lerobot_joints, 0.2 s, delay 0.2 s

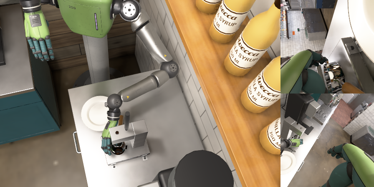R joints 127 19 -69 81 97 -98 42, 462 0 547, 0 0 -100, 89 46 0, 96, tips 15 -12 123, 21 106 124, 4 106 125, -13 107 122, -28 104 102. L joints 50 49 -61 102 13 -62 2, 651 304 63, 47 62 -63, -79 61 2, 93, tips 15 8 124, 21 -98 127, 4 -101 125, -13 -102 122, -28 -101 104. Camera 994 404 1443, -42 -3 -91, -21 98 7
{"right_j1.pos": 127.1, "right_j2.pos": 19.3, "right_j3.pos": -68.9, "right_j4.pos": 81.3, "right_j5.pos": 97.2, "right_j6.pos": -97.9, "right_j7.pos": 41.9, "right_grip.pos": 100, "right_thumb_x.pos": 14.9, "right_thumb_y.pos": -12.0, "right_thumb_z.pos": 123.1, "right_index_x.pos": 21.1, "right_index_y.pos": 105.6, "right_index_z.pos": 124.2, "right_middle_x.pos": 3.9, "right_middle_y.pos": 106.3, "right_middle_z.pos": 125.3, "right_ring_x.pos": -12.6, "right_ring_y.pos": 106.7, "right_ring_z.pos": 121.6, "right_little_x.pos": -28.2, "right_little_y.pos": 104.3, "right_little_z.pos": 102.2, "left_j1.pos": 50.4, "left_j2.pos": 49.3, "left_j3.pos": -60.9, "left_j4.pos": 102.4, "left_j5.pos": 12.8, "left_j6.pos": -61.8, "left_j7.pos": 2.4, "left_grip.pos": 97, "left_thumb_x.pos": 15.0, "left_thumb_y.pos": 8.2, "left_thumb_z.pos": 123.9, "left_index_x.pos": 20.8, "left_index_y.pos": -97.6, "left_index_z.pos": 126.7, "left_middle_x.pos": 4.2, "left_middle_y.pos": -101.4, "left_middle_z.pos": 125.1, "left_ring_x.pos": -12.5, "left_ring_y.pos": -101.7, "left_ring_z.pos": 121.7, "left_little_x.pos": -27.6, "left_little_y.pos": -101.0, "left_little_z.pos": 104.0}

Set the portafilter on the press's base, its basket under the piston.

{"right_j1.pos": 127.1, "right_j2.pos": 19.3, "right_j3.pos": -68.9, "right_j4.pos": 81.2, "right_j5.pos": 97.2, "right_j6.pos": -97.9, "right_j7.pos": 41.9, "right_grip.pos": 100, "right_thumb_x.pos": 14.9, "right_thumb_y.pos": -12.0, "right_thumb_z.pos": 123.1, "right_index_x.pos": 21.1, "right_index_y.pos": 105.6, "right_index_z.pos": 124.3, "right_middle_x.pos": 3.9, "right_middle_y.pos": 106.3, "right_middle_z.pos": 125.3, "right_ring_x.pos": -12.6, "right_ring_y.pos": 106.7, "right_ring_z.pos": 121.6, "right_little_x.pos": -28.2, "right_little_y.pos": 104.3, "right_little_z.pos": 102.2, "left_j1.pos": 50.0, "left_j2.pos": 49.3, "left_j3.pos": -60.9, "left_j4.pos": 102.0, "left_j5.pos": 12.9, "left_j6.pos": -61.2, "left_j7.pos": 2.6, "left_grip.pos": 97, "left_thumb_x.pos": 14.8, "left_thumb_y.pos": 8.6, "left_thumb_z.pos": 124.0, "left_index_x.pos": 20.8, "left_index_y.pos": -103.5, "left_index_z.pos": 124.4, "left_middle_x.pos": 4.1, "left_middle_y.pos": -101.6, "left_middle_z.pos": 125.1, "left_ring_x.pos": -12.5, "left_ring_y.pos": -101.9, "left_ring_z.pos": 121.7, "left_little_x.pos": -27.6, "left_little_y.pos": -101.2, "left_little_z.pos": 104.0}
